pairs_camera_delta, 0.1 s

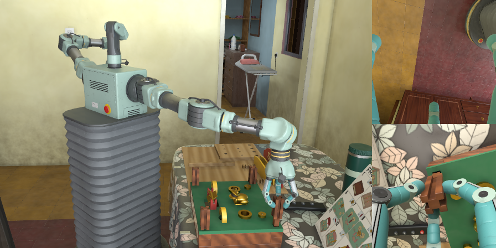R 304 256 1087, 3 98 21, -75 -11 65, 28, tips 0 -23 146, 19 10 146, -20 11 146. L -470 -279 2157, -1 95 30, 73 22 -65, 142, tips 0 82 147, 71 -41 147, -71 -41 147. Base. Camera 737, 1 -95 -30

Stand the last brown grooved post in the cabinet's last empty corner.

R: position x=+0 y=+6 z=+2 grip=-15 thumb thumb_x=+0 thumb_y=+15 thumb_z=-7 index index_x=-15 index_y=-10 index_z=-8 middle middle_x=+15 middle_y=-12 middle_z=-9 | L: position x=+0 y=+0 z=+0 rotation rx=-0.1 ry=+0.0 rz=+0.0 | base forward=+0 left=+0 turn_left=+0.0
